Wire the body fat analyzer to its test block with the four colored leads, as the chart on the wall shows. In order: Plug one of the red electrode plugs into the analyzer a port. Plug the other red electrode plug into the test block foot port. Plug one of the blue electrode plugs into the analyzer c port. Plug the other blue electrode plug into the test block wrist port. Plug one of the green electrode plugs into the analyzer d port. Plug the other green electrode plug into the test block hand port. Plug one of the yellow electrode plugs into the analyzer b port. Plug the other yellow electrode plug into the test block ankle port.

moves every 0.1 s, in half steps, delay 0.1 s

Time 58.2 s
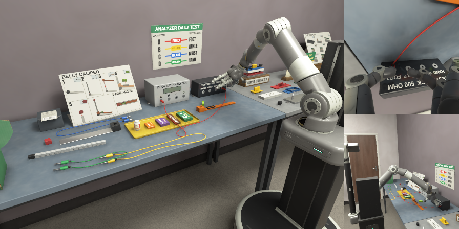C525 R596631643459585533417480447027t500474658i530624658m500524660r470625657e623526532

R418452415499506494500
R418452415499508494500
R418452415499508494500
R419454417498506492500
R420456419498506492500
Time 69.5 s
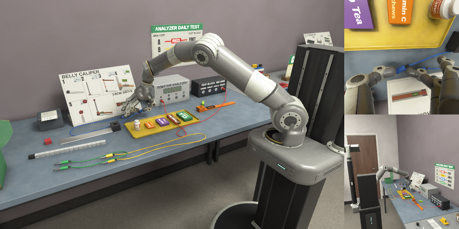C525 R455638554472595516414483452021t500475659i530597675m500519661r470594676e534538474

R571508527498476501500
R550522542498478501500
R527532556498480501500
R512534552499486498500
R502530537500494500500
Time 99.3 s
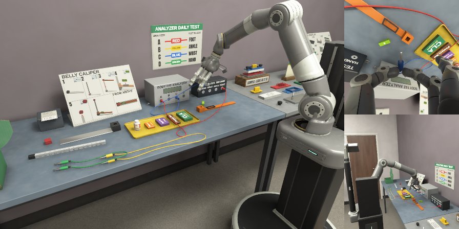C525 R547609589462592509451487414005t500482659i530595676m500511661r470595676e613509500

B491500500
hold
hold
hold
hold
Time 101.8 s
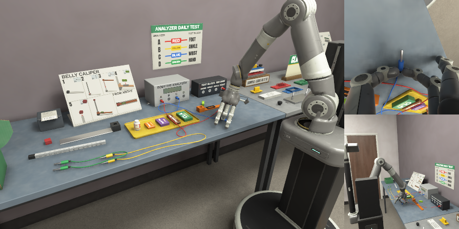C525 R572647543473596490475483405005t500482659i530595676m500511660r470595676e624505496

R500500500
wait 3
Rt500503498m500494496
Rt500501500m500499500
Rt500499500m500501500
Rt500497500m500503500
Rt500495500m500504500
Rt500492500i500510495m500510500r500510495
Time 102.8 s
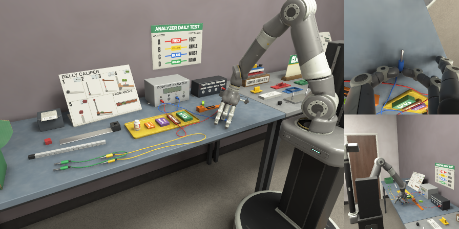C525 R572647543473596490475483405007t500481659i530595676m500512660r470595676e624505496

Ri500517491m500511500r500519489
Rt500496499i500517490m500508500r500520488
Ri500516489r500517488
Ri500513490r500512491
hold
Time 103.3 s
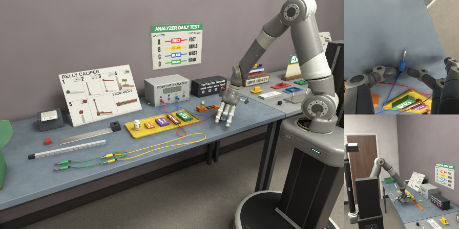C525 R572647543473596490475483405026t500474658i530613666m500523660r470616664e624505496

Ri500506495r500504496
Ri500504497
hold
hold
hold
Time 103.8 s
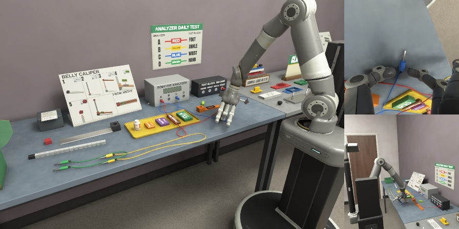C525 R572647543473596490475483405027t500474658i530625657m500524660r470624657e624505496

R500494500r500501500
R500476500
R502462499499508498500
R502460499495528494500
R499468498493546490500
R497476499493556486500
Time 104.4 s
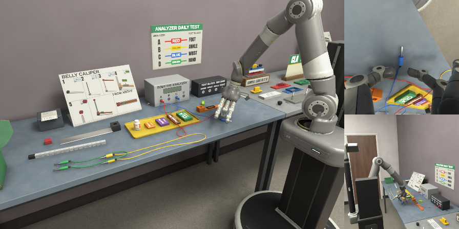C525 R572640543474596491465482408027t500474658i530625657m500524660r470625657e627503492

R497482499495562485500
R497484499496564487500
R497484499497564488500
R497482499498564487500
R499482498499564489500
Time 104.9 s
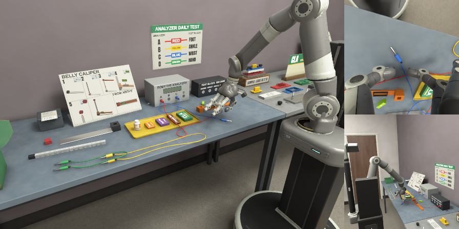C525 R572635543483598499418485444027t500474658i530625657m500524660r470625657e627501484

R499482498500566491500
R499484498503566492500
R497484499503566492500
R497488499503564492500
R496496500502564490500
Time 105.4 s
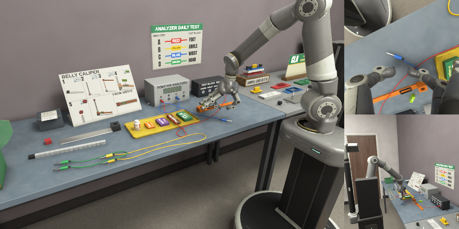C525 R572630543493599508400493503027t500474658i530625657m500524660r470625657e627500479

R493502499503564487500
R492506497505564487500
R493506499505564487500
R493508499506564486500
R491508500509562487500e431532474
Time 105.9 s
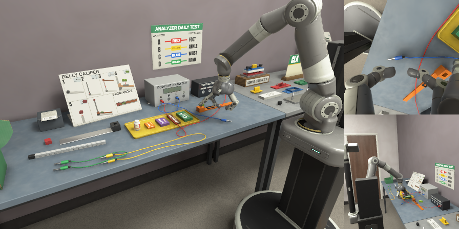C525 R571630543510599510421502561027t500474658i530625657m500524660r470625657e615504474

R493508499513562485500
R493508499515562486500
R493510499515560486500
R493508499518558487500
R493508499518554487500
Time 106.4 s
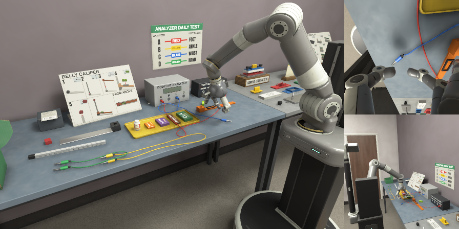C525 R569633543529595510470499595027t500474658i530625657m500524660r470625657e597514467

R495508498517544489500
R496506502513532491500
R498502501509520496500
R500502500504510498500
hold
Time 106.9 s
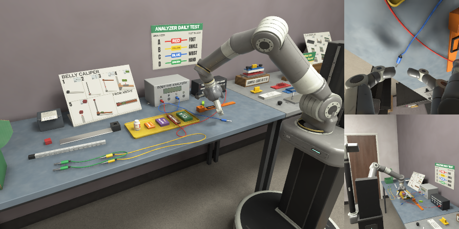C525 R568634543541591510507486599027t500474658i530625657m500524660r470625657e586524462

hold
hold
hold
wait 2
R503510501500510500500
R505520502500522500500
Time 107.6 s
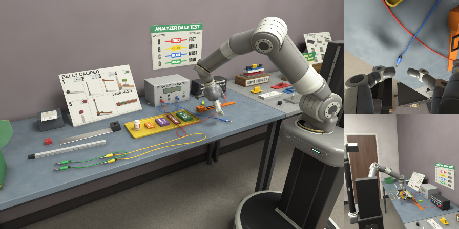C525 R568634542542591509509486599027t500474658i530625657m500524660r470625657e585524462

R511534504500530500500
R513542503500532500500
R513540503500522500500
R512534501500510500500
R511528499
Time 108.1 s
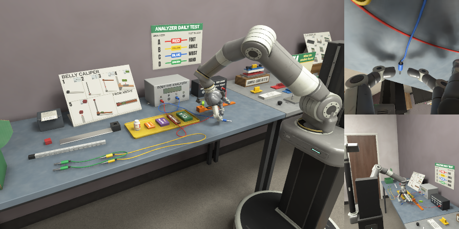C525 R571644543543590499532486594027t500474658i530625657m500524660r470625657e579531467

R506520499
R502510499
hold
R500500500
hold
hold
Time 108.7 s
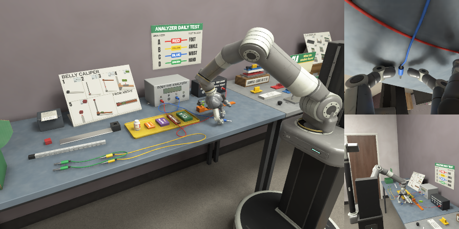C525 R572648543543590499532486594027t500474658i530625657m500524660r470625657e577533467

Rt500505500m500495499
hold
Rm500495500
Rt500503500m500495500
Rt500503500m500495500
Rt500503500m500495500
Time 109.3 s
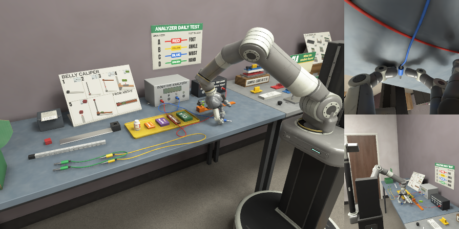C525 R572648543543590499532486594015t500479658i530625657m500517660r470625657e577533467

Rt500504500m500495500
Rt500504500m500495500
Rt500504500m500495500
Rt500501500m500498500
Rt500504497i500497503m500492495r500498502
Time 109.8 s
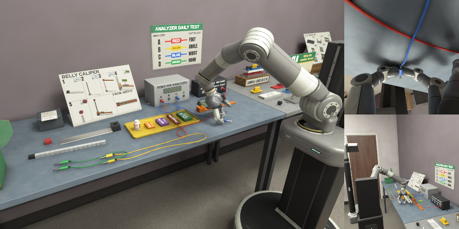C525 R572648543543590499532486594006t500482659i530625657m500512661r470625657e577533467

Rt500510494i500493506m500483489r500495505
Rt500514491i500493506m500477484r500491507
Ri500492506r500491507
Rt500516490i500492506m500476484r500492506
Ri500492506r500492505
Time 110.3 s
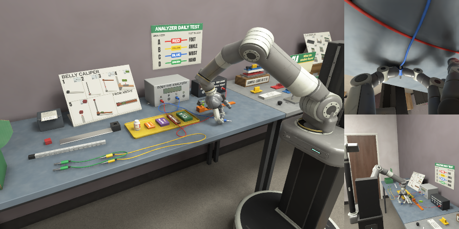C525 R572648543543590499532486594006t500482659i530615665m500511660r470614665e577533467

Ri500492505r500492505
Ri500492505r500492505
Ri500492505r500492505
R500496500i500492505r500492505
R500488500m500477485r500493504
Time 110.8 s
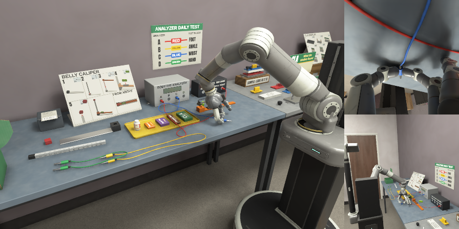C525 R572648543543590499532486594005t500482659i530604672m500511660r470603672e577533467

R500474500
R502464499
R509460505497490504500
R520462513495472509500
R532470520496458515500
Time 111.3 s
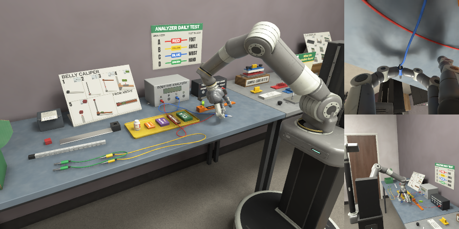C525 R573640544541591501527488596005t500482659i530599675m500511660r470598675e581528467

R541480524497446517500
R544486525499440516500
R544490525500438513500
R544490525503438512500
R545488527507438510500
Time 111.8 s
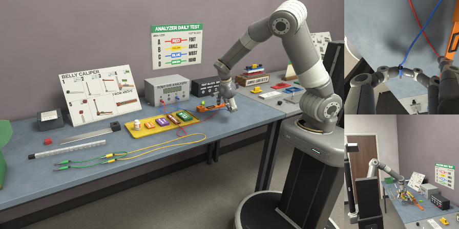C525 R585635552520596518469489595005t500482659i530599675m500511660r470598676e607508470

R542490531507438510500
R538492537506438508500
R530494543506446508500
R518496542504458507500
R512498543501464506500t500517488r500499500
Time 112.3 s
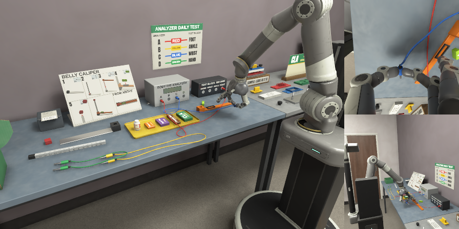C525 R593633561501596528429481568005t500482659i530599675m500511660r470598676e625501476

R510500544501466506500
R512500543502466508500
R510500542502466508500r500498501
R510500542504468507500
R510500542504468509500
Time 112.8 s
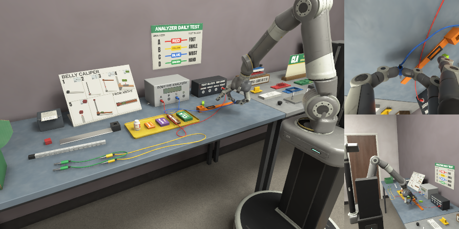C525 R595633573486595527412476541005t500482659i530599675m500511660r470596676e630500485

R510498542505466511500
R511498546507464510500
R509500547509464509500
R509502549511462508500
R507500555512460510500
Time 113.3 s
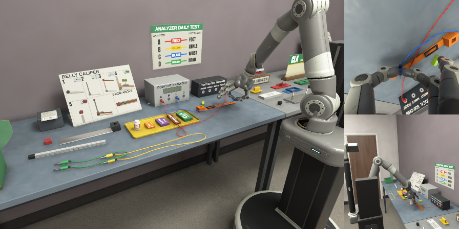C525 R598633586470592525406467508005t500482659i530599675m500511660r470595677e634502496

R503502561513460509500
R483504575514462506500
R460506591514464502500
R442510600514468497500m500478486e465548575
R435512599513474496500e458552569
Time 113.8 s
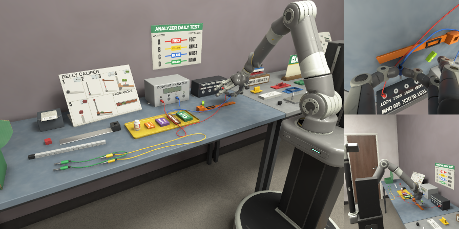C525 R590634609457588523412465468005t500482659i530599675m500511660r470595677e632512518

R438516591512482497500e462554563
R448520581508490498500
R462520563
R474516546504498500500
R485508525
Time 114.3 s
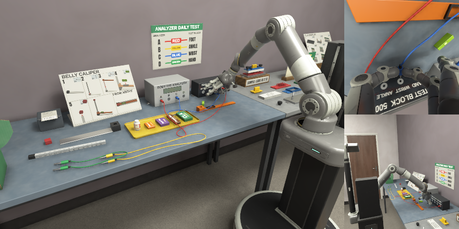C525 R577639629457587523415469457005t500482659i530599675m500511660r470595677e624525532

R495502507
hold
hold
R500500500
hold
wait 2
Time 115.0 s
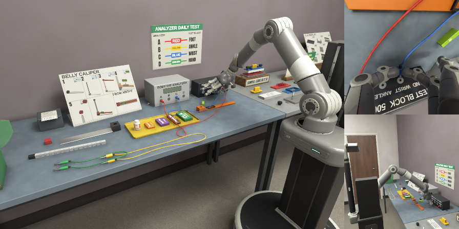C525 R577639630457587524415470456005t500482659i530599675m500511660r470595677e624526532

R498500505
R495500509498500501500
R495500509
R496498511
R495496509
R495500509
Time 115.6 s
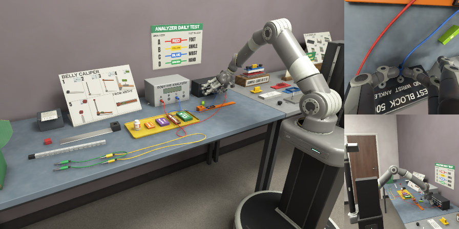C525 R576639633456587523415469457005t500482659i530599675m500511660r470595677e623528534

R494500510
R494500510
R495500509
R495498509
R495498509500496500500
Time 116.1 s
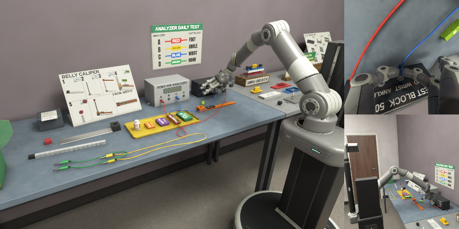C525 R574639635456587523415469457005t500482659i530599675m500511660r470595677e622530536

R495500509500494500500
R495500509500494500500
R494498510501494502500
R491498513503492501500
R493498512
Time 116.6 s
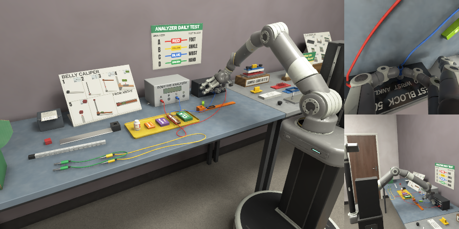C525 R573639637455587521417469453005t500482659i530599675m500511661r470594677e622532538

R495498507500498500500
hold
hold
R496498502t500510494m500485492
R497498499t500502499m500497499
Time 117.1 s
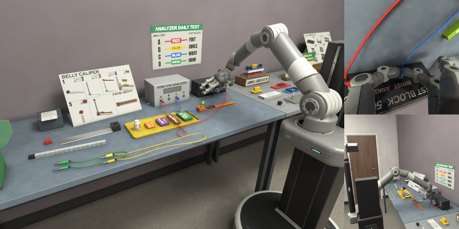C525 R573639638455587520419469450005t500483658i530599675m500512662r470594677e623533539

R499500498t500499500m500501500
R502500499501500502500t500497500m500503500
R504504494507500505500t500496500m500504500
R507508488511502508500t500494500i500505497m500507499r500506497
R505510484510502506500t500498500i500514491m500505499r500517490
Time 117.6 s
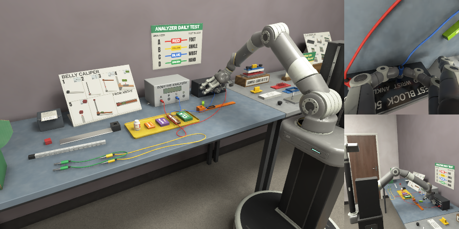C525 R573640637453585522420469449010t500481658i530599675m500514662r470594677e624532538

R500512487509502505500i500515491m500503499r500519489
Rt500502499i500515490r500519488
R501502497i500512490m500500499r500514490
Rt500501500i500508493r500510492
Ri500506495
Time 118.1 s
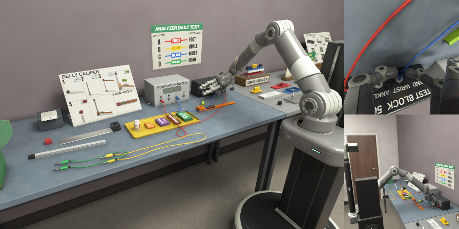C525 R574642635450582528420469448016t500479658i530618663m500518661r470618663e628529537

Ri500504497r500504497
hold
hold
R498500501t500505500m500495500
R499500503
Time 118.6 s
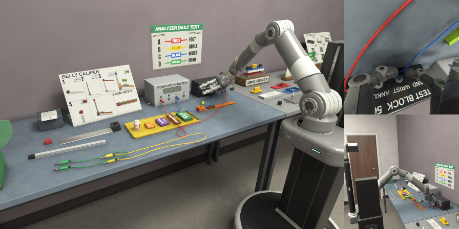C525 R574642635450582528420469448015t500480658i530625657m500518660r470623658e628529537

R499500503t500505500m500495500
Rt500504500m500495500
Rt500499500m500495500
Rt500498500m500495500
Rm500494499
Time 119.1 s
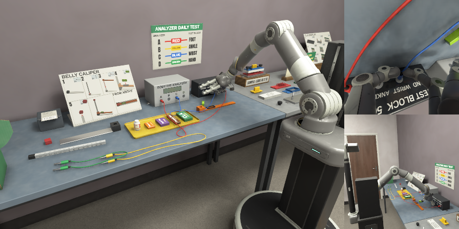C525 R574642635450582527420469448005t500484658i530625657m500512661r470623659e628529537

Rm500494499
R499500503t500504498m500494497
R496500506t500512494i500497503m500484490r500498501
R494500510t500518489i500493506m500475481r500495504
R493498512t500520487i500491508m500472478r500492506
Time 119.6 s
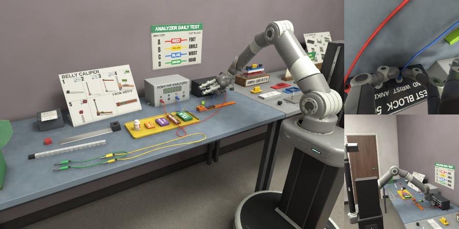C525 R573642636450582527420469448001t500484658i530622660m500509660r470618663e627530538

R490496516t500519488i500492506m500472479r500494505
R489496519i500492506r500496503
R486496522t500518489i500494505r500498501
R486496522
R490496516i500499500r500498501
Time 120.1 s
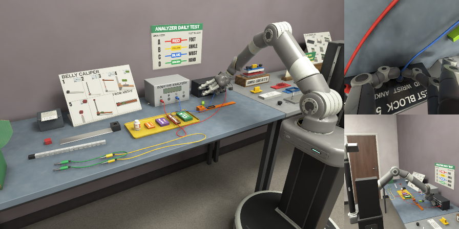C525 R572642638450582528420469449001t500485657i530609670m500509659r470609670e626531539

Ri500498501r500495503
Ri500495503r500494503
Ri500494503r500495503
Rr500495502
R495496509i500496502r500495503
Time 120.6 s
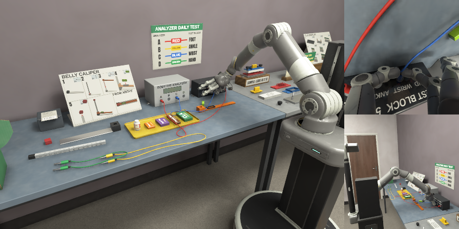C525 R572642638450582528420469449001t500485657i530603673m500509659r470604672e626532539

R497496504i500495502
R500498500i500495502r500495502
R501500497i500496502r500497501
R503500496i500497501r500497501
Rt500518489r500496502
hold
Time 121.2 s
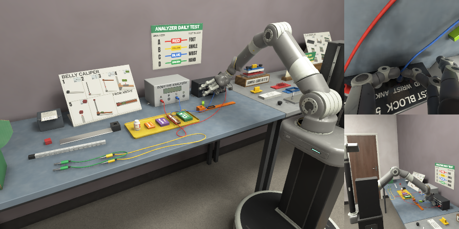C525 R572642638450582528420469448000t500485657i530595676m500508659r470599675e627531539

hold
R502500499t500516490i500503499m500475482r500500499
R500500500t500506496i500513493m500490492r500506497
Rt500493501i500522487m500508499r500516491
Rt500489501m500515501r500524484
Rt500488501i500515490m500516501r500521485
Ri500510492
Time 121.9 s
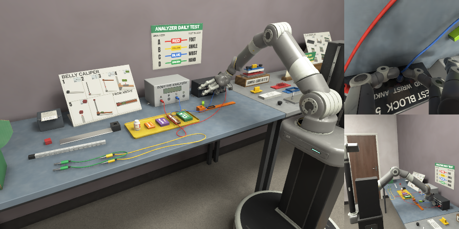C525 R572642638450582528420469448016t500479658i530615664m500518659r470615664e627531539

R501496497t500497500i500508494m500504500
R503488492m500499500
R506474486
R506460477m500499500
R492448457503494496500
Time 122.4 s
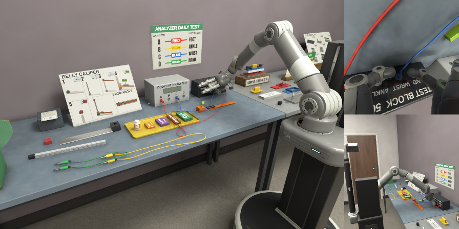C525 R573640636450582528420469448027t500473657i530625657m500524660r470624657e627529537

R475444435507488492500t500501500
R452448416510484488500
R438456406511480486500
R432460402512480483500
R429460401512480483500
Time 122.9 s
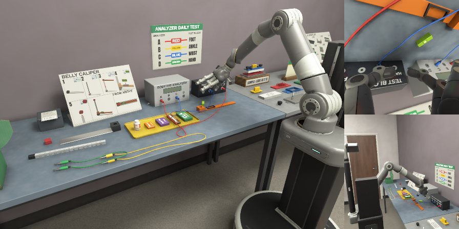C525 R564626618453584528425479437026t500474658i530625657m500524660r470624657e626515520

R428458399510478484500
R431460400510478484500
R432460402510478484500
R430460403510478484500e481484429
R428462404509478482500
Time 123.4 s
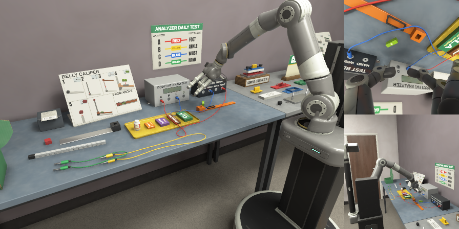C525 R545615590459587529438497421026t500474658i530625657m500524660r470624657e622506499

R425464401505476484500
R423470406501474488500
R419480408496474491500
R416486410493472495500
R414488411489472496500
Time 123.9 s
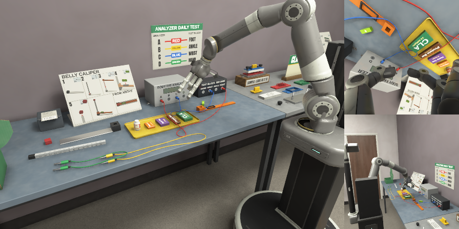C525 R525606563464590524458507409026t500474658i530625657m500524660r470624657e618505487

R414488411488472499500
R414488411489470501500
R414490411489470501500
R414490411489472501500
R414490411490472503500
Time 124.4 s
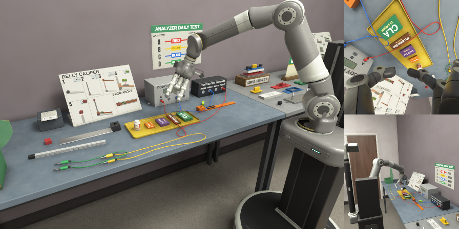C525 R502603538462592505485499401026t500474658i530625657m500524660r470624657e609509487

R414488411491470504500
R417488412492470506500
R415490413490472507500
R415490413490472507500
R418490415491472509500
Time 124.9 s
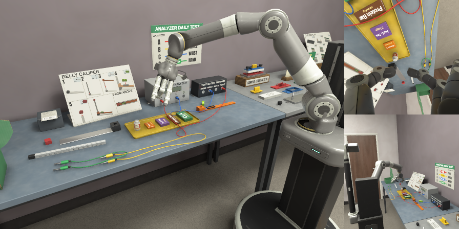C525 R476600510461591485515490402026t500474658i530625657m500524660r470624657e593520489

R430492425491476509500
R445494442493482508500
R469496468
R491498491499498503500
hold
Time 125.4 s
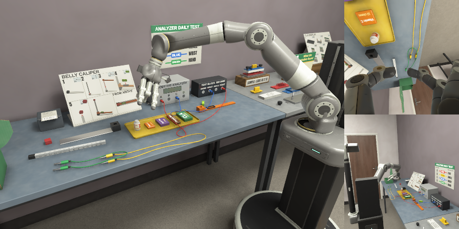C525 R462599494460588473531486406026t500474658i530625657m500524660r470624657e585527489

hold
hold
hold
B503500500
R500500500 B511500501
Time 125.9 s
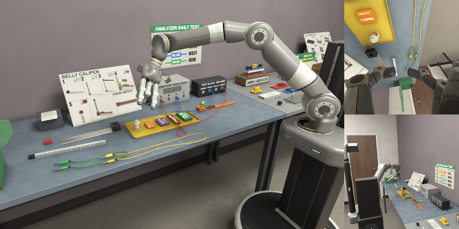C525 R462598494459587473532486406026t500474658i530625657m500524660r470624657e585527489

B524500501
B536500502
B546500503
B553500504
B559500504
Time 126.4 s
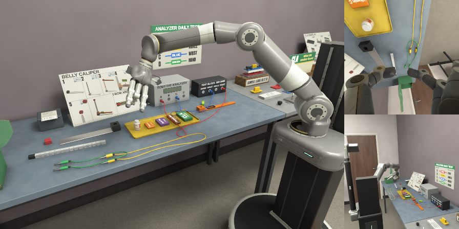C525 R448598486459587473532486406026t500474658i530625657m500524660r470624657e572527482

B563500504
B564500504
B562500504
B557500504
B550500503
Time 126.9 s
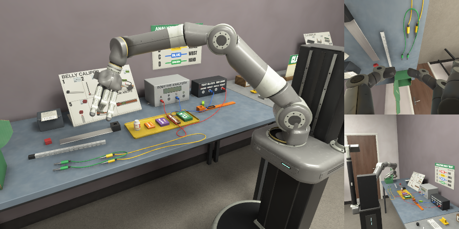C525 R415598466460587473533486407026t500474658i530625657m500524660r470624657e537527461

B540500502
B530500502
B518500501
hold
hold
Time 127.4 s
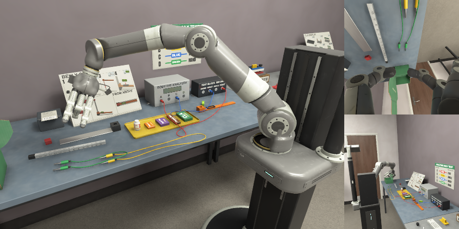C525 R400599456460588473534486407026t500474658i530625657m500524660r470624657e524527454

hold
hold
hold
hold
hold
